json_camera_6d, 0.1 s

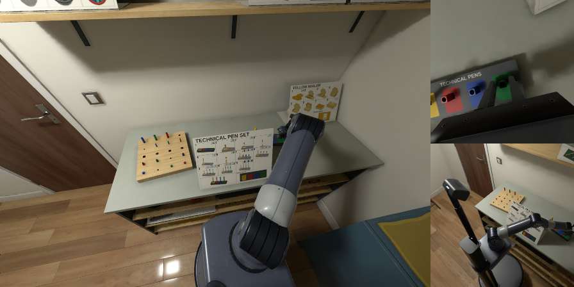R 460 -50 999, -2 34 94, 100 -5 3, 30. Base. Head -9 49. Camera 1598, 0 -65 -76
{"arm": {"position": [0.460, -0.050, 0.999], "rotation": [-0.056, -0.939, 0.339, 0.998, -0.047, 0.034], "gripper": 0.030}, "base": [0.000, 0.000, 0.000], "head": [-0.164, 0.861]}

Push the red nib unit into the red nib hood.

{"arm": {"position": [0.460, -0.061, 0.986], "rotation": [-0.056, -0.939, 0.338, 0.998, -0.047, 0.033], "gripper": 0.030}, "base": [0.000, 0.000, 0.000], "head": [-0.163, 0.861]}
